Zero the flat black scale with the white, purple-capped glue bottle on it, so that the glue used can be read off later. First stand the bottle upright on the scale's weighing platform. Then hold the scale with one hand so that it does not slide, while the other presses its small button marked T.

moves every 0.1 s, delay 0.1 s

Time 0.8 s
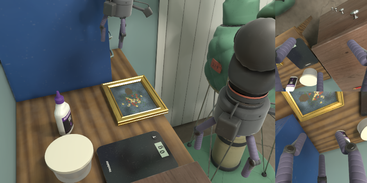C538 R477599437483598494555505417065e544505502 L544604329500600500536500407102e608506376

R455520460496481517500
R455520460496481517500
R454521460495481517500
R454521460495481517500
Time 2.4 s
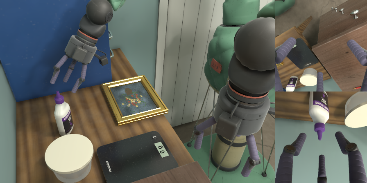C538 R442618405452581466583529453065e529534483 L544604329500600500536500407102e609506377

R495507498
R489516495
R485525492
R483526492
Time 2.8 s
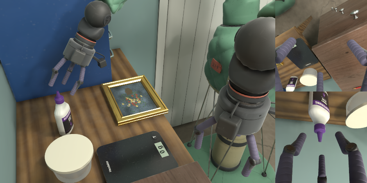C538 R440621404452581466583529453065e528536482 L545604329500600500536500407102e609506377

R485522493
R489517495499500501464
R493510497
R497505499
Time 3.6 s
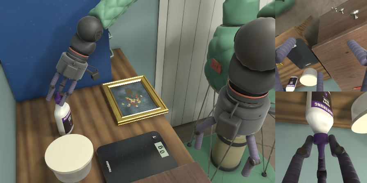C538 R434630400452581466583529453035e525549477 L544604329500600500536500407102e609505377

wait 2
R501498502500500500490
hold
R502497503
R502497504
hold
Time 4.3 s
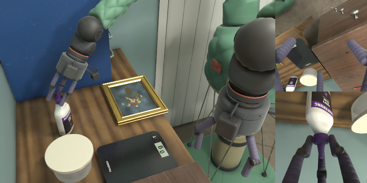C538 R434630401452581466583529453035e525549477 L544604329500600500536500407102e609506377

hold
hold
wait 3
R502482501
R505466499
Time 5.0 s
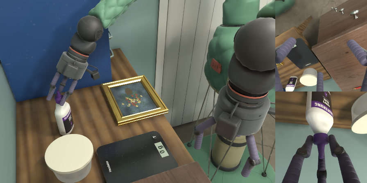C538 R434630401452581466583529453034e525549477 L544604329500600500536500407102e609506377

R511448495
R520439490
R533443483
R544451476
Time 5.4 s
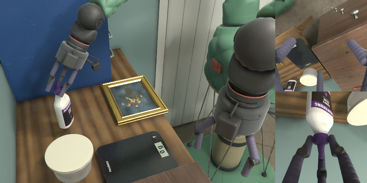C538 R437618400452581466583529453034e527541478 L544604329500600500536500407102e609505377

R553466470
R559479467
R562488465
R563495464
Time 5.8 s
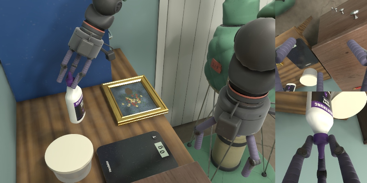C538 R452605391452581466583530453034e535529476 L544604329500600500536500407102e609506377

R563498464
R563502464
R562509465
R558517467
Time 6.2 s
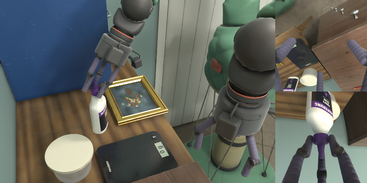C538 R469604380452581466583530453034e544525470 L544604329500600500536500407102e608506377

R550527472
R539534478
R526534486
R516530493
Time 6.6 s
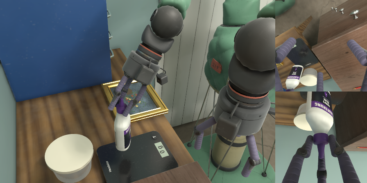C538 R487611370452581466583530453034e551527463 L544604329500600500536500407102e608506377

R509520498
R504509500
hold
hold
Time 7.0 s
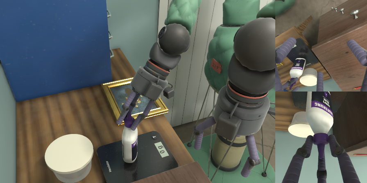C538 R492621367452581466583529453034e552531460 L544604329500600500536500407102e608506377

hold
R501503502
R501508502
R501512502
R501510501499500500531
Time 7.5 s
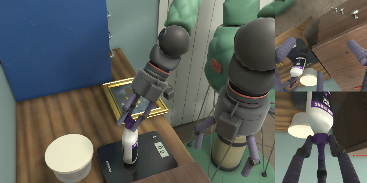C538 R492622367452581466583529453034e552532459 L544604329500600500536500407102e609506377

R501505501
hold
hold
R501500502
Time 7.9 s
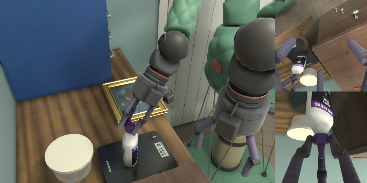C538 R492625366452581465583529453041e552534459 L544604329500600500536500407102e608506377

hold
hold
hold
R504489505 L494504512500500501460
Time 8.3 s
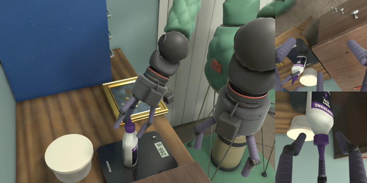C538 R492626366452581465583529453065e552534459 L544604329500600500536500407102e608506377

R509479508 L486510523500500503460
R516468514500500498500 L477519537500500504460
R523465521500501496460 L472525545500500505500
R529470530500503491460 L470532549501500506500
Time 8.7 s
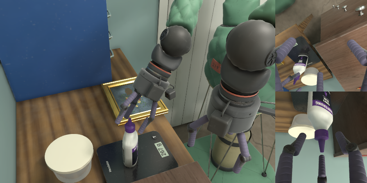C538 R493622368452581465583529453066e553530461 L542607333499600500536501407102e607505378

R533479536499504487460 L470537548501500506460
R534495540499505484460 L473543545501500507460
R533511539499505483460 L474547541501500507460
R528528533499505483470 L478552537501500507460
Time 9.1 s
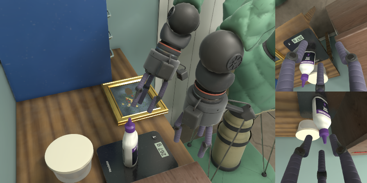C538 R503614378461585466584519450030e555518470 L531619349492600501536504407062e601508379

R521541525499505482500 L480555532501500507460
R514550516499505482500 L485558526501500506460
R508554510499505482500 L488557520501500506469
R505553505498505483500 L492554514501500505500
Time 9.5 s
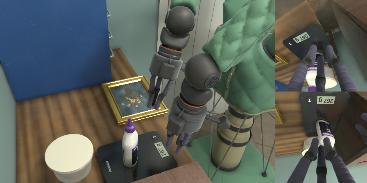C538 R510622386474591467584505446012e552518473 L525634358486599502536507407022e593516378

R503551502498504485500 L495548510501500505500
R502546501498504488500 L497540507
R501540501499502491500 L498534506
R501532501 L499525503
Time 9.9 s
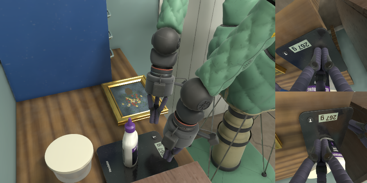C538 R512642388490594467580487441002e545528470 L521653363480598503535510407002e587526375

R500524501 L500519503
R500515501 L500511502
hold
hold
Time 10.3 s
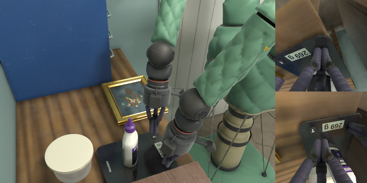C538 R512651388494594467579484440002e542535468 L521660363480598503535510407002e585530374

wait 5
R500499500
hold
hold
hold
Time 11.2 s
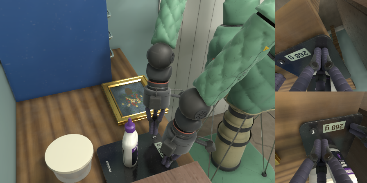C538 R512652387494594467579484440002e542536467 L521660363480598503535510407002e585531374

R501505500500501500500
R503512500
R503518501500501499500
R502518501
R501514501
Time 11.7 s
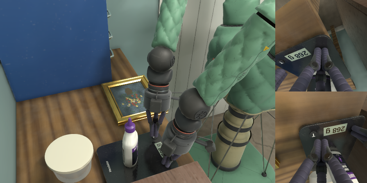C538 R512655387494594467578484440002e542538466 L521660363480598503535510407002e585531374

R501511501499500500500
R500506501
hold
hold
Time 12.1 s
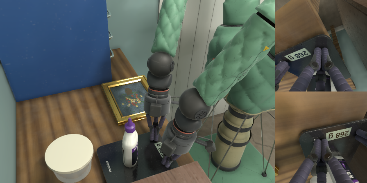C538 R513659387495594466578483440002e541541466 L521660363480598503535510407002e585531374

R500489502
R501475503500500500540
R504455510500500500540
R507442518500500500540 L501504502
